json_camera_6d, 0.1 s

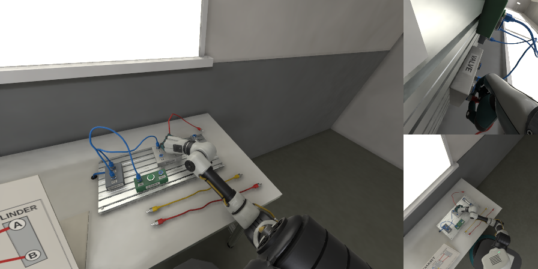R -150 28 733, -33 -35 87, -94 12 -31, 1, tips 14 36 104, 18 59 107, 7 45 62, -10 43 56, -22 42 50. Base. Head -41 36. Camera 566, 7 -76 -64
{"arm": {"position": [-0.150, 0.028, 0.733], "rotation": [-0.004, 0.928, 0.373, -0.943, 0.120, -0.309], "gripper": 0.001, "thumb": [0.014, 0.036, 0.104], "index": [0.018, 0.059, 0.107], "middle": [0.007, 0.045, 0.062], "ring": [-0.010, 0.043, 0.056], "little": [-0.022, 0.042, 0.050]}, "base": [0.000, 0.000, 0.000], "head": [-0.715, 0.620]}

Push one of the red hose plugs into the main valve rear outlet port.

{"arm": {"position": [-0.148, 0.035, 0.739], "rotation": [0.011, 0.931, 0.365, -0.945, 0.129, -0.300], "gripper": 0.000, "thumb": [0.019, 0.052, 0.094], "index": [0.022, 0.041, 0.096], "middle": [0.007, 0.045, 0.063], "ring": [-0.011, 0.044, 0.055], "little": [-0.021, 0.041, 0.051]}, "base": [0.000, 0.000, 0.000], "head": [-0.714, 0.620]}
